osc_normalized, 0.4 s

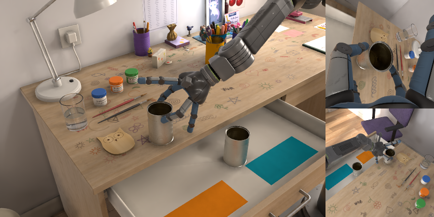R 312 -727 103, 23 -77 -59, -96 -29 0, 73, tips 0 -45 147, 115 0 129, 0 44 147, -115 0 129. Camera 1064 -589 625, -81 -15 -56, -16 99 -3

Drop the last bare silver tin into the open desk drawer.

[-0.001, 0.000, 0.000, 0.000, 0.000, 0.000, 0.29, 0.000, 0.080, -0.019, -0.051, 0.000, 0.043, 0.000, -0.101, -0.022, 0.051, 0.000, 0.043]
